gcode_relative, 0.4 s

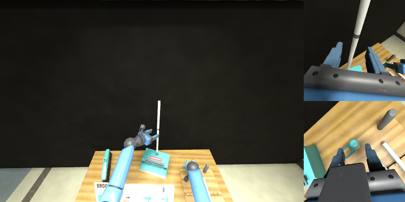R 586 -308 144, 48 -26 -84, -48 -88 0, 52. L 696 -13 389, 68 -63 -38, -68 -73 0, 56. Base. Head 0 34. Camera 118 0 1075, 82 0 -57, 0 -100 0

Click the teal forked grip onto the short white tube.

T1 G91 G1 X16.3 Y-9.0 Z-27.0
